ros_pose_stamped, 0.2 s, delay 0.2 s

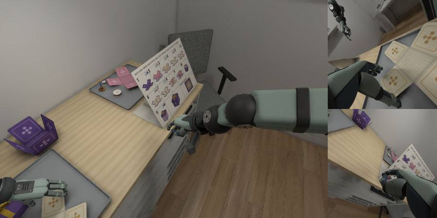R 447 -10 153, 0 0 -100, 70 71 0, 0, tips 28 66 79, 25 92 102, 5 34 54, -8 31 49. L 230 403 42, 5 2 -100, -45 89 0, 81, tips 13 7 104, 18 -87 105, 4 -87 105, -10 -87 102. Base. Camera 132 12 611, 69 8 -72, 12 -99 0
right_pose: {position: {x: 0.4468, y: -0.0103, z: 0.1526}, orientation: {x: 0.381, y: 0.925, z: 0.001, w: 0.001}}
right_gripper: {position: 0.0000}
right_thumb: {thumb_x: 0.0276, thumb_y: 0.0656, thumb_z: 0.0790}
right_index: {index_x: 0.0246, index_y: 0.0922, index_z: 0.1017}
right_middle: {middle_x: 0.0047, middle_y: 0.0341, middle_z: 0.0537}
right_ring: {ring_x: -0.0080, ring_y: 0.0313, ring_z: 0.0495}
left_pose: {position: {x: 0.2302, y: 0.4026, z: 0.0417}, orientation: {x: -0.231, y: 0.973, z: 0.005, w: 0.025}}
left_gripper: {position: 0.0806}
left_thumb: {thumb_x: 0.0131, thumb_y: 0.0075, thumb_z: 0.1042}
left_index: {index_x: 0.0175, index_y: -0.0869, index_z: 0.1050}
left_middle: {middle_x: 0.0036, middle_y: -0.0865, middle_z: 0.1054}
left_ring: {ring_x: -0.0103, ring_y: -0.0873, ring_z: 0.1022}
base: {forward: 0.0000, left: 0.0000, turn_left: 0.000}

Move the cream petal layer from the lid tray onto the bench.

right_pose: {position: {x: 0.4468, y: -0.0102, z: 0.1526}, orientation: {x: 0.381, y: 0.925, z: 0.000, w: 0.001}}
right_thumb: {thumb_x: 0.0272, thumb_y: 0.0653, thumb_z: 0.0789}
right_middle: {middle_x: 0.0046, middle_y: 0.0332, middle_z: 0.0538}
right_ring: {ring_x: -0.0079, ring_y: 0.0317, ring_z: 0.0500}
left_pose: {position: {x: 0.2309, y: 0.4025, z: 0.0173}, orientation: {x: -0.229, y: 0.973, z: 0.005, w: 0.025}}
left_thumb: {thumb_x: 0.0130, thumb_y: 0.0076, thumb_z: 0.1045}
left_index: {index_x: 0.0175, index_y: -0.0871, index_z: 0.1052}
left_middle: {middle_x: 0.0036, middle_y: -0.0863, middle_z: 0.1054}
left_ring: {ring_x: -0.0104, ring_y: -0.0877, ring_z: 0.1026}
